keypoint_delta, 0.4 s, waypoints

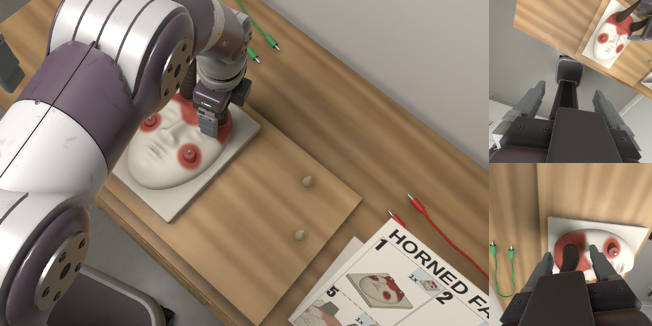R 1 750 371, -1 100 0, -41 0 -91, 72. L -281 492 300, 0 100 0, 91 0 -42, 94. Base. Camera 857, 6 94 35, 100 -6 0

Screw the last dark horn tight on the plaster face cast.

R499500500424500500578500501 L500500500 B500500500
